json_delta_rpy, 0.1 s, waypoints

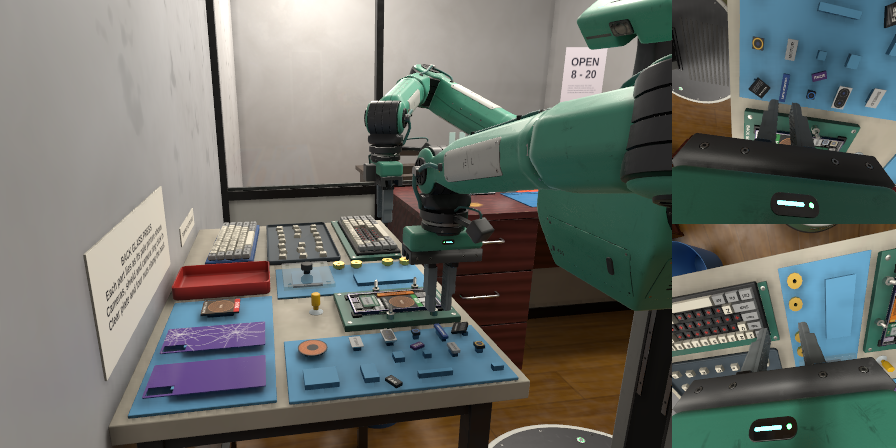R 458 -235 117, 0 0 -100, -2 100 0, 36. L 449 95 59, 1 0 -100, 100 2 1, 15. Base. Camera 692 735 377, -12 -95 -27, -99 13 -1

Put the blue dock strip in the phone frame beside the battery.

{"right": {"position": {"x": 0.4, "y": -0.5, "z": -0.2}, "rotation": {"roll": -0.5, "pitch": -0.2, "yaw": 0.0}}, "left": {"position": {"x": -1.3, "y": 7.6, "z": -20.6}, "rotation": {"roll": -0.1, "pitch": 0.2, "yaw": 0.0}}, "base": {"forward": -0.3, "left": -0.3, "turn_left": 0.0}}
